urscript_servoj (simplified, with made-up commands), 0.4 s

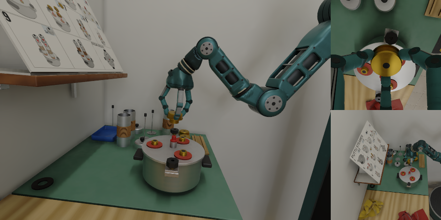R joints -1 26 107 -16 -92 -163, 553 -26 195, 6 -2 -100, -92 39 -6, 48, tips 0 -31 152, 28 16 152, -28 16 152. Torso joints 726. Base. Camera 576 568 341, 2 -97 -22, -100 -4 7
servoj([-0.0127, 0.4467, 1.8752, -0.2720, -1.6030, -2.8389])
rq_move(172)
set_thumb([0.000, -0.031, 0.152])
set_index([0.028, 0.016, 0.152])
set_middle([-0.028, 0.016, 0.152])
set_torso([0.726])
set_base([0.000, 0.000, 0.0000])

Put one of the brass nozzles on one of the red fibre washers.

servoj([-0.1683, 0.6354, 1.5752, -0.3019, -1.5363, -2.7763])
rq_move(198)
set_thumb([0.000, -0.018, 0.148])
set_index([0.013, 0.008, 0.146])
set_middle([-0.012, 0.007, 0.145])
set_base([0.000, 0.000, 0.0002])
